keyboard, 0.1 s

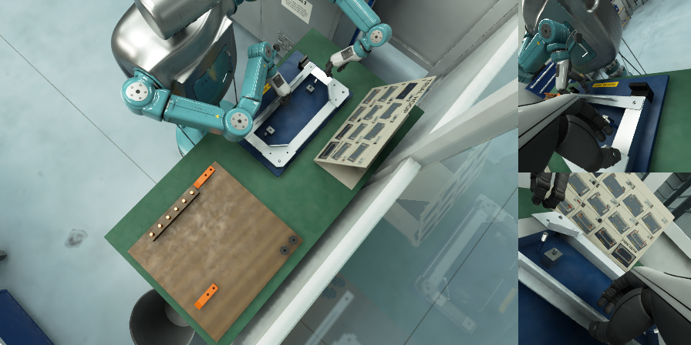R 88 1129 578, 0 100 0, 68 0 -73, 23, tips 15 28 124, 21 66 125, 4 66 125. L 306 1096 678, 0 100 0, 96 0 27, 22, tips 15 -28 125, 21 -65 126, 4 -66 126. Base. Camera 1201, 0 97 23, 100 0 0

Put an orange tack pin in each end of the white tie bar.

R> d4 r11 s10 q1 z2 L> a11 s13 q3 z3
